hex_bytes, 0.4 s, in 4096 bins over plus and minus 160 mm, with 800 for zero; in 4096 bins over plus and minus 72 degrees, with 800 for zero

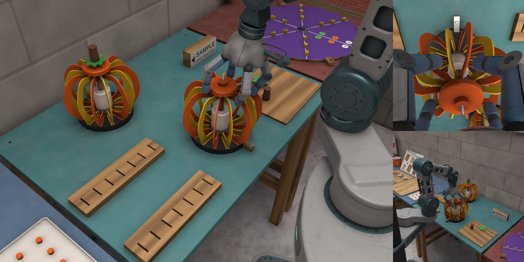R 104 574 766, -13 99 2, -99 -13 -12, 102, tips 0 -45 157, 41 0 158, 0 75 157, -68 0 157. Base. Camera 748, 0 69 73, 100 -1 0

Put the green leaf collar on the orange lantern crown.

7FB80F7828008008005CD80080080080080080080080680F800800800800800800
